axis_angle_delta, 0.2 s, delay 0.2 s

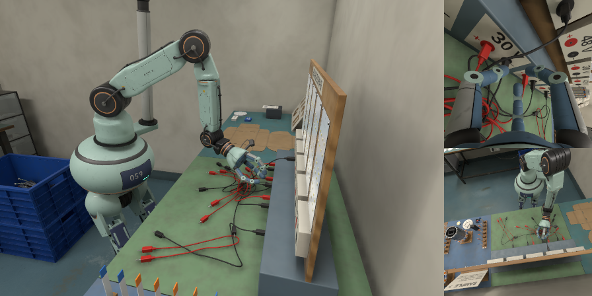R 512 210 80, 90 -2 -43, 19 -87 45, 32, tips 0 -26 147, 20 11 147, -20 11 146. Base. Camera 860 -543 556, -52 75 -40, 82 57 -1

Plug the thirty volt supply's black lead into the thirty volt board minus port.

position: -2.7 -1.9 3.5; rotation: 0.02 0.12 -0.99 17.4; gripper: 1.7; thumb: 0.0 1.0 -0.2; index: -1.0 -0.5 -0.3; middle: 0.9 -0.4 -0.3
